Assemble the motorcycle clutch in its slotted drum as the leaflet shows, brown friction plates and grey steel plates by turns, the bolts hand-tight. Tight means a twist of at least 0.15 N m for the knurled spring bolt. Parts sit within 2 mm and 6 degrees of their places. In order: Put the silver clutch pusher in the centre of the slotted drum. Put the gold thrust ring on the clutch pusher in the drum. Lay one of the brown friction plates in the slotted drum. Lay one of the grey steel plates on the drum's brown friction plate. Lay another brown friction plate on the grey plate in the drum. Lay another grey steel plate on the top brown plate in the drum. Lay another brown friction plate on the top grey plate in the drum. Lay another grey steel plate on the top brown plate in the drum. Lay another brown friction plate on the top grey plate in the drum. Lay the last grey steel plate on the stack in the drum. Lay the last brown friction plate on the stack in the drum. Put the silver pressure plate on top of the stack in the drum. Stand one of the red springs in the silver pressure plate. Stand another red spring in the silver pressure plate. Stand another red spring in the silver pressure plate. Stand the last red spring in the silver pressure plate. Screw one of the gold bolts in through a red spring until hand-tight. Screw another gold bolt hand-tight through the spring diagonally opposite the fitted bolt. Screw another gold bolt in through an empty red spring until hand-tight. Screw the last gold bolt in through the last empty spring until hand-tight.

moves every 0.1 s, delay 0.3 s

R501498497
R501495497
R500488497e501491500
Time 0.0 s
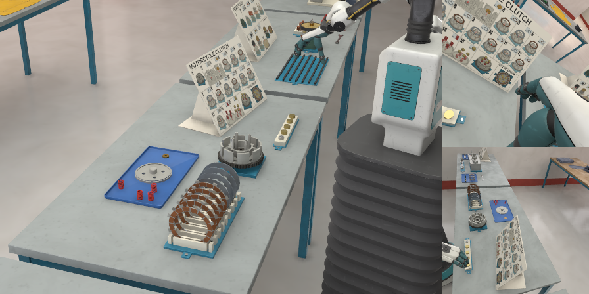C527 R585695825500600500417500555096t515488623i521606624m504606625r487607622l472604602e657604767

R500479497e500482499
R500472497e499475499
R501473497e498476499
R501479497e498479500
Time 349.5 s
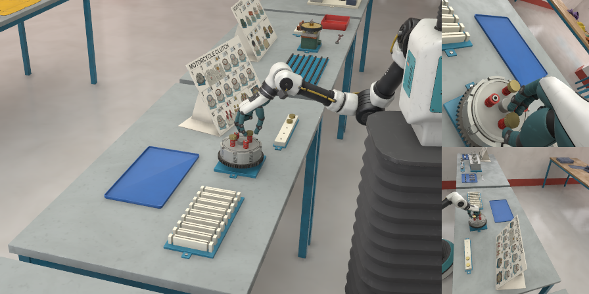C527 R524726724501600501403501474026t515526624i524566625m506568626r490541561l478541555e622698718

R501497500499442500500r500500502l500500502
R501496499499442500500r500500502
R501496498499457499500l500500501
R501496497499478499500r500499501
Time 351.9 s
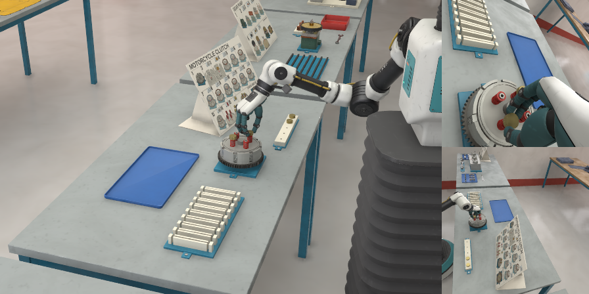C527 R523726724501600500409501458017t514529624i524560625m506561625r490540562l479539556e620695722

R500498499501559500500r500501497l500500498
R500498499501561500500
R500498499501562500500
R501499499501562499500r499501499l500501499
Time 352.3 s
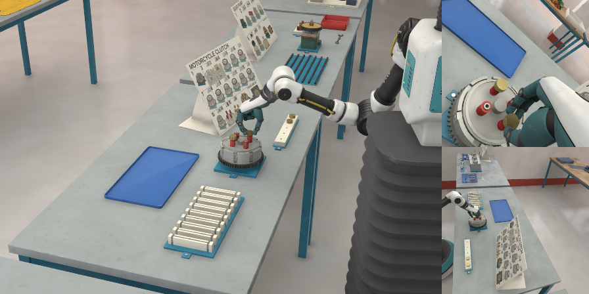C527 R523726724500600499405500533017t514529624i524560625m506561625r490540559l479540553e620704703

R501499498501563499500
R501498498500564499500
R501498498500563500500t504520494r500502499l500501499
R501498498501550499500
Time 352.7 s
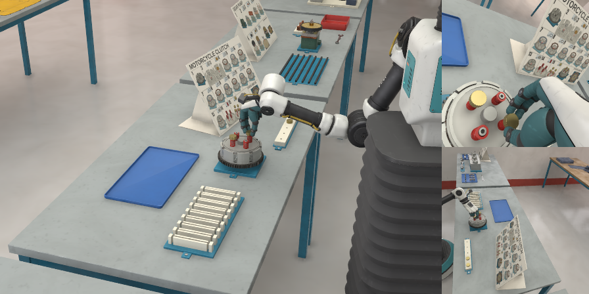C527 R523726724500600499459500591017t514529624i524560625m506561625r490541557l479540552e608703685

R501498498501528499500
hold
hold
hold
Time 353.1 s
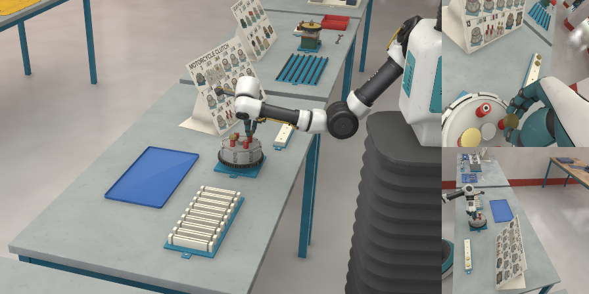C527 R523726724499600500537500593016t514529624i524560625m506561625r490543556l478542551e591693682

R500498498500499500500t502510498i499494499m500495498
R500498498500496500500t499500500i500499500m500499500
R500498498500488500500t500498500i500502500m500502500
R500499498500478500500t500496500i500504500m500504500
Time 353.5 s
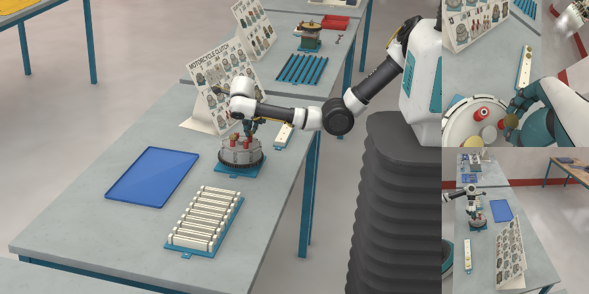C527 R523726724500600500545500589016t514529624i524560625m506561625r490543556l478542551e589692682

R500499498500461500500i500503499
R500499498500447500500t500499500
R501498499500438500500t500501500
R502498499500436500500
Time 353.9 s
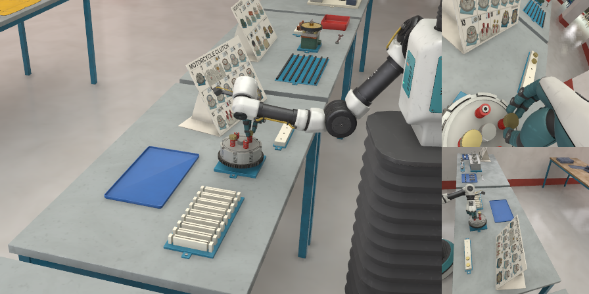C527 R523726724500600500531500595022t514527624i524563626m506564626r490543556l478542551e592694681

R501497500500436501500
R501498499500436501500i500502501m500501500r500499502l500499501
R501498499500439501500r500498506l500498505
R501498498500440501500t501500500
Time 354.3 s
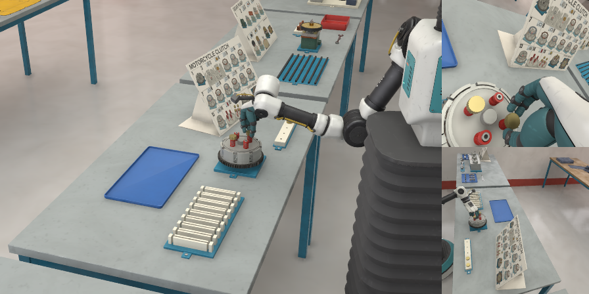C527 R523726724501600499456501590024t514526624i524565625m506566626r490543556l478542551e608703685

R500498498500441500500r500499503
R501498498499442500500r500500502l501500502
R501498499499442500500r500500502
R501498500499442500500l501500502
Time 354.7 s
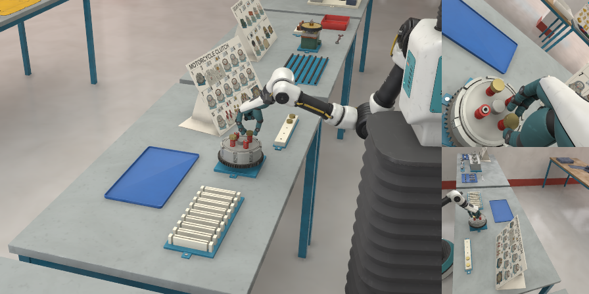C527 R523726724500600501404500527025t514526624i524567626m506567626r490541561l478540554e620704704

R501498500499442499500r500500502
R501497500499442499500l500500502
R501497500499442499500r500500502
R501497500499442500500r500499501
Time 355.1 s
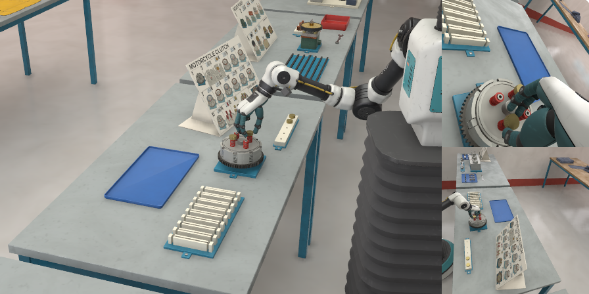C527 R523726724500600502413501451026t515526624i524567626m506567626r490541563l479540557e619695722

R501497499499445499500r500499501l500500501
R501496498499463499500r500499501
R502496498499483498500
Rt500501500
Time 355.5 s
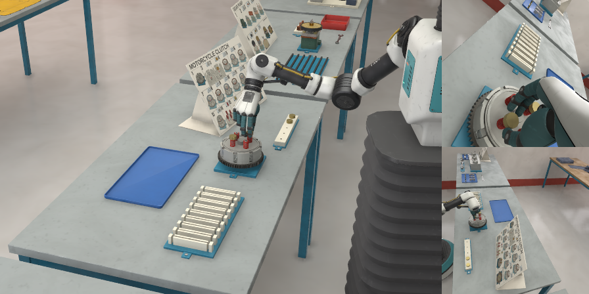C527 R523726724499600501473501404026t515526624i524567626m506567626r490541565l479540558e601686721

hold
hold
hold
hold
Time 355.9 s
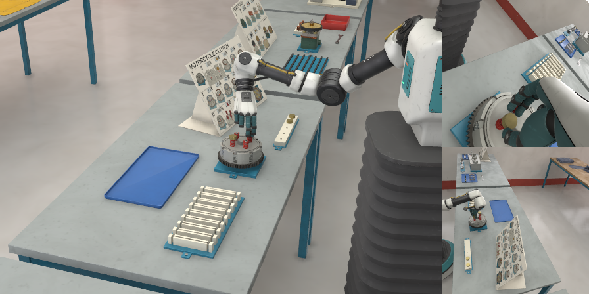C527 R523726724500600500506500400026t515526624i524567626m506567626r490540566l478539559e591681717

R500499499
hold
hold
hold
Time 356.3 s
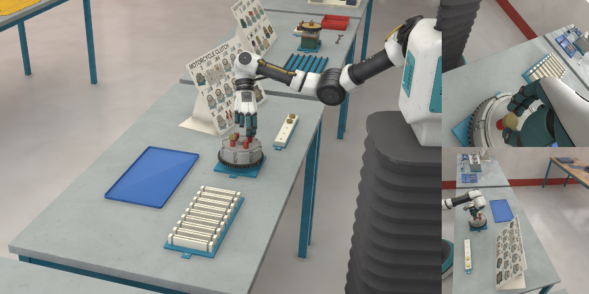C527 R523726724500600500505500400025t515526624i524567626m506567626r490540566l478540559e590681717

R502498498500501501500t500505500i499493499m500494499
R502498498500502501500
R502498498500505500500t500499500i500494500
R502498498500508500500t500499500i500501500m500496500
R502499499500516500500t502514496i499495498m500496498r500500499
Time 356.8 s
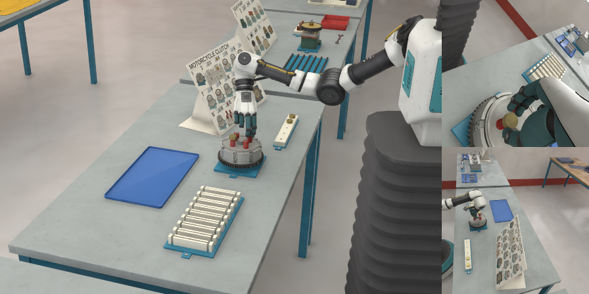C527 R523726724500600500505500400024t515527624i524565626m506566626r490540566l478540559e590681717

R501499499501526500500t503528491i498490496m500491496r500500497l501500498
R501499499500540500500t505536485i498484494m499487493
R501498499500552500500t505534486m499486493r500500497l501500497
R501498498500558501500i497484494m499485493r500500497
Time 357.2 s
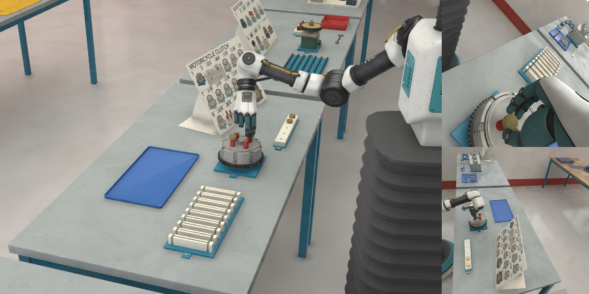C527 R523726724500600500493500400019t514526625i524561625m506561625r490540566l478540559e594683719

R500498497500559501500t505532487l500500498
R500498497500559501500r500500497l500500498
R500498498500559501500l500500498
R499499498501559501500r500501497l500501498
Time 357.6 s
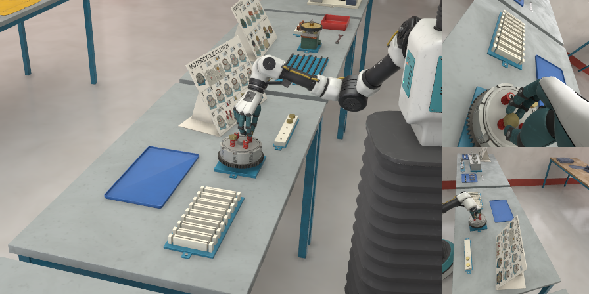C527 R524726724501600500436501423015t514530624i525560625m505561625r490540562l479540556e612690724

R499499498501557500500
R500498499501557500500r500501498l500501498
R500499499501559500500
R500499499501560499500
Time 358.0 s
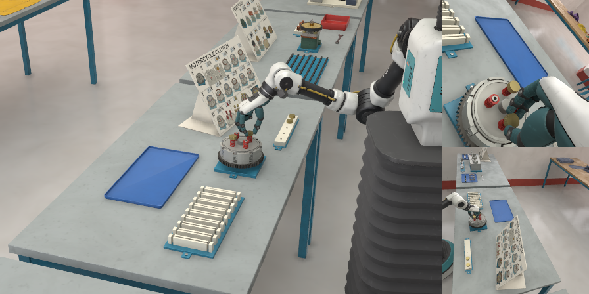C527 R523726724500600500400500492015t514530624i524560625m505561625r490540559l479540554e623700714

R500499499501561499500m501484492r499501499l500501499
R500499499501562499500
R501499499501562499500
R501498498500558499500r500502499
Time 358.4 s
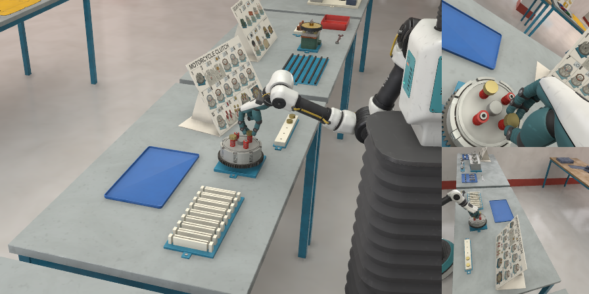C527 R523726724499600499424500565015t514530624i524560625m505561625r491541557l478541552e616705692

R501498498500551499500
R501498498500541499500
R502498498500532499500t509532487
R502498498500522499500
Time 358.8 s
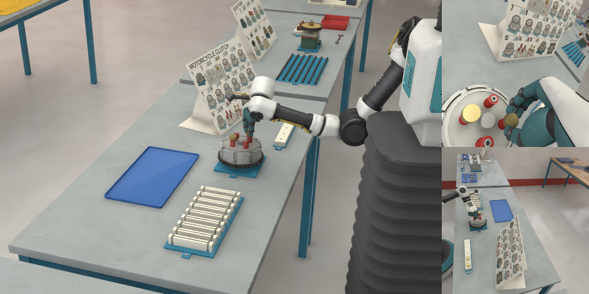C527 R523726724499600500495500600016t513530624i524560625m507562625r490542556l478542551e601700682

R502498498500512499500t513531487m497481491
hold
Rt515532487
hold
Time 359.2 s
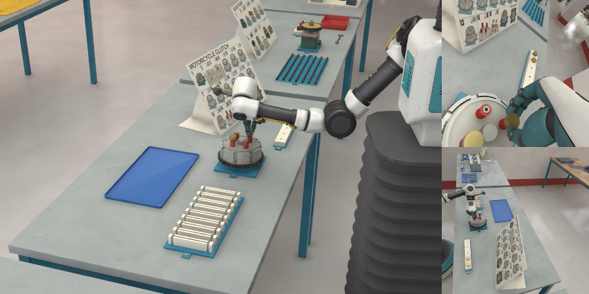C527 R523726724499600500540500592015t509531623i524559625m508563625r490543556l478542551e590693682

Rt513526491i497488496m498484493
Rt505510498i499495499m499494498
R502498498500498500500t499499500i500501500m500501500
R502498498500496500500t499497500i500503500m500503500
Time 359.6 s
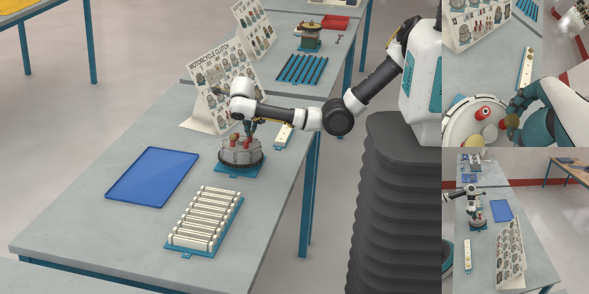C527 R523726724500600501543500590015t509531624i524559625m508563625r490543556l478542551e589692682

R502498498500491500500t500496500i500505500m501505500
R501499498499474500500t503496500i500506500m500505500r500499502l500500502
R500499498499455500500t505497500i499506500m499502500r500498506l501498505
R501498499500442500500t505499500i499504500r500498504l500499503
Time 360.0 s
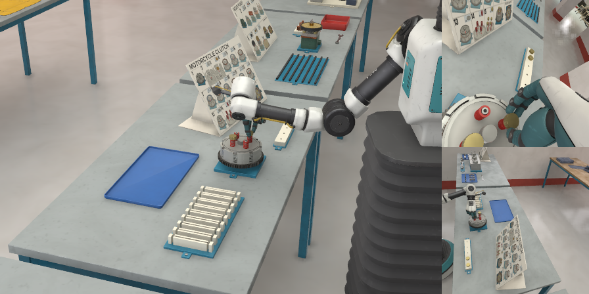C527 R523726724500600501541500591019t509529624i525561625m507565625r490543556l478542551e590693682

R501497499501442500500t503501500i499501500r500497504l501498505
R501497499501459501500r500498504l500499504
R500498499501481501500
hold
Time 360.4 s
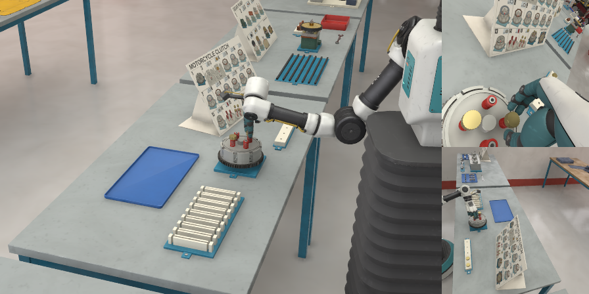C527 R523726724500600499491501600028t513525624i524568625m507568625r490541560l478540555e601700682

Rt501500500r500501502l501500501
R500498499
Rt501504500i500495500m500495500
R501498501500501500500
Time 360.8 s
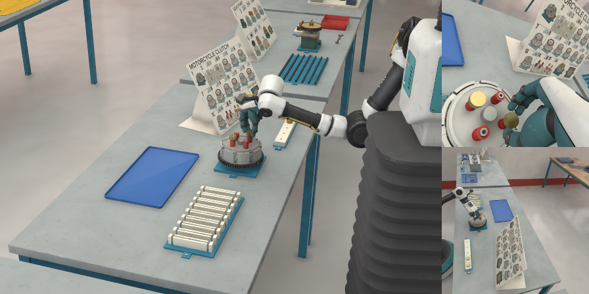C527 R523726724500600500455500589027t514526624i524568625m507568625r490539564l478539559e609703684

R501498501500502500500i500495500m500495500
R500498501500502500500t500498500i500495500
R500499500500503500500i500495500m500500499
R500499500500505500500i500494500
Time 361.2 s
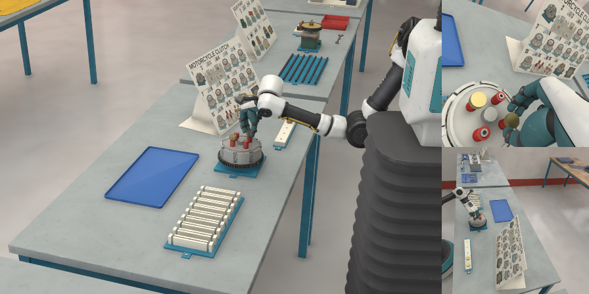C527 R523726724500600500456500590021t515528624i524564625m507565626r490540566l479539559e608703684

R501498499500507500500t500504499i500498499m500498499
R501498499500508500500t501514497i499495498m499493498r500501498l500500498
R501498498500510500500t502518496i498494497m499492498r500500497
R501498499500514500500t502518495i498492497m499492497l501500497
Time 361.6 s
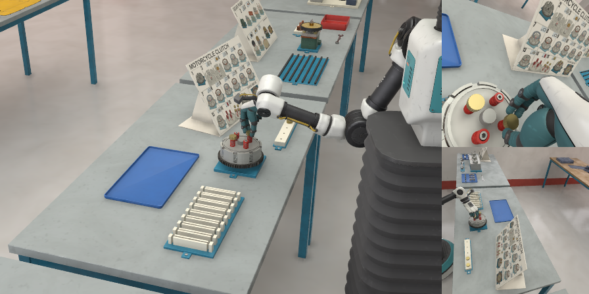C527 R523726725500600500460500592021t515526624i524560626m507564625r490540566l479539559e607703684

R501498499500518500500t503520494i498491497m500491497r500500497
R501498500500519500500t504523493i498489496m500489496r500500497l501500498
R501498500500519500500t506526491i498488495m500487495l500500498
R502498500501519500500t508529489i497487495m499486493r500500497l500500498
